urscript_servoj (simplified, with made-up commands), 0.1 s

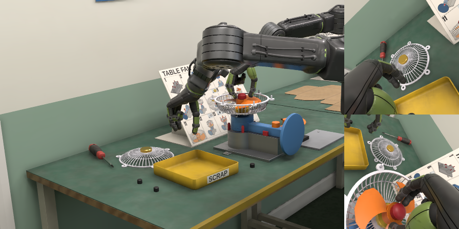R joints 99 27 -98 100 74 -55 40, 509 0 192, 0 -2 -100, 77 64 -1, 37, tips 15 21 124, 24 73 126, 6 73 126, -10 41 65, -21 40 59. L joints 110 58 -123 109 60 -50 66, 529 273 135, 0 -1 -100, -100 -1 0, 54, tips 15 -12 124, 24 -81 125, 6 -81 125, -10 -41 66, -21 -39 59. Torso joints 412. Base. Camera -454 1348 557, 67 -70 -25, -73 -68 -5
right: servoj([1.7327, 0.4772, -1.7123, 1.7505, 1.2981, -0.9666, 0.6980])
right: rq_move(157)
right: set_thumb([0.015, 0.021, 0.124])
right: set_index([0.024, 0.073, 0.126])
right: set_middle([0.006, 0.073, 0.126])
right: set_ring([-0.010, 0.041, 0.065])
right: set_little([-0.021, 0.040, 0.059])
left: servoj([1.9220, 1.0059, -2.1554, 1.8957, 1.0420, -0.8671, 1.1496])
left: rq_move(111)
left: set_thumb([0.015, -0.012, 0.124])
left: set_index([0.024, -0.081, 0.125])
left: set_middle([0.006, -0.081, 0.125])
left: set_ring([-0.010, -0.041, 0.066])
left: set_little([-0.021, -0.039, 0.059])
set_torso([0.412])
set_base([0.000, 0.000, 0.0000])

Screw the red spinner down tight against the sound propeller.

right: servoj([1.6711, 0.4997, -1.6449, 1.6401, 1.5758, -0.9059, 0.1346])
right: set_thumb([0.015, 0.020, 0.124])
right: set_ring([-0.010, 0.040, 0.066])
right: set_little([-0.022, 0.039, 0.060])
left: set_index([0.024, -0.082, 0.125])
left: set_ring([-0.010, -0.041, 0.065])
set_base([0.000, 0.000, -0.0004])
